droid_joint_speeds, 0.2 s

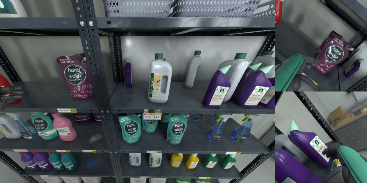R joints 2 40 48 99 31 -50 81, 445 -700 75, 97 3 -25, 3 -100 -1, 96, tips 15 -17 120, 21 111 122, 4 112 123, -12 112 119, -28 108 100. L joints -14 35 69 133 92 -76 63, 329 393 154, 55 -79 -26, -82 -57 0, 96, tips 15 17 120, 21 -109 123, 4 -112 123, -13 -112 119, -28 -109 99. Torso joints 430. Base. Camera 93 1 299, 89 1 -46, 1 -100 0

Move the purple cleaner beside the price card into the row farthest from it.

[0.20, 0.43, -0.09, -0.85, 0.47, 0.33, -0.40, 0.00, 0.000, 0.000, 0.000, 0.000, 0.000, 0.000, 0.000, 0.000, 0.000, 0.000, 0.000, 0.000, 0.000, 0.000, 0.000, 0.00, -0.01, -0.01, 0.01, -0.01, 0.01, 0.00, 0.00, 0.000, 0.000, 0.000, 0.000, 0.000, 0.000, 0.000, 0.000, 0.000, 0.000, 0.000, 0.000, 0.000, 0.000, 0.000, 0.003, 0.000, 0.000, 0.00]
